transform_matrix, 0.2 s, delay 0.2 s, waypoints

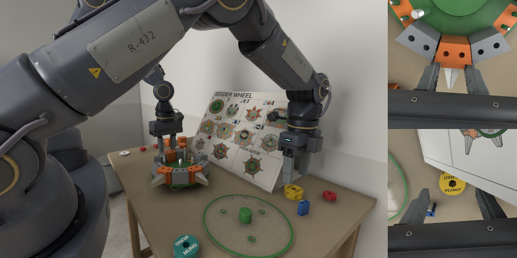R 620 -236 63, 0 0 -100, 100 5 0, 65. L 393 112 57, 0 0 -100, -100 -6 0, 34. Base. Camera 175 -487 300, 47 85 -24, 87 -49 -2
right matrix: -0.054 0.999 -0.001 0.620 0.999 0.054 -0.003 -0.236 -0.003 -0.001 -1.000 0.063; gripper: 0.065
left matrix: 0.062 -0.998 -0.001 0.393 -0.998 -0.062 0.002 0.112 -0.002 0.001 -1.000 0.057; gripper: 0.034
base: 0.000 0.000 0.000

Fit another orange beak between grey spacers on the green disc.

right matrix: -0.054 0.999 -0.001 0.620 0.999 0.054 -0.003 -0.236 -0.003 -0.002 -1.000 0.063
left matrix: 0.049 -0.999 -0.001 0.393 -0.999 -0.049 -0.003 0.113 0.003 0.001 -1.000 0.058; gripper: 0.036
